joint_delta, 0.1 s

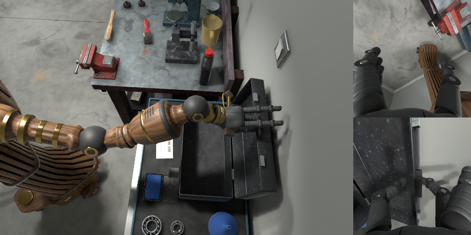R joints 56 44 52 7 -53 19, 730 -798 314, 63 -63 -46, 33 -32 89, 21, tips 0 -19 144, 23 100 131, 0 19 146, -23 98 133. L joints -6 143 118 -43 62 -71, 436 371 336, 0 0 -100, 0 -100 0, 126, tips 0 76 145, 23 -74 147, 0 -74 147, -23 -74 147. Torso joints 878. Camera 333 -849 1004, 29 33 -90, 75 -66 0

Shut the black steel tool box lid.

R454523602533393525479t500504499i500499501m500490496r500499500 L495509497509494493500
